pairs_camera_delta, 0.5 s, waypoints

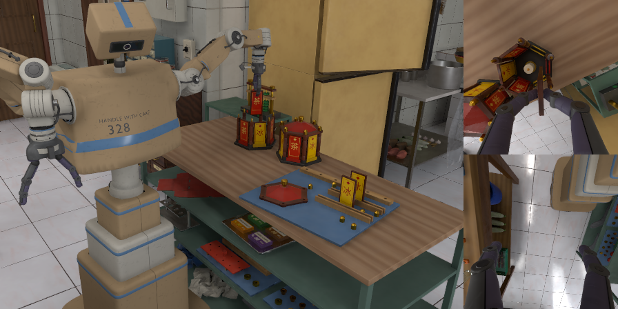R -469 94 1191, -1 92 38, 73 -25 63, 126, tips 0 -74 146, 0 74 147. L 119 -291 2161, -1 93 37, -18 -36 91, 2, tips 0 10 145, 0 -9 146. Base. Camera 790, 1 -92 -38

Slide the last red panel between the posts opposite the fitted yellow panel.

R: position x=+0 y=+0 z=+0 | L: position x=-2 y=+81 z=+37 rotation rx=+0.7 ry=-0.4 rz=-0.2 grip=-2 thumb thumb_x=+0 thumb_y=-13 thumb_z=-6 index index_x=+0 index_y=+20 index_z=-10 | base forward=+0 left=+0 turn_left=+0.0
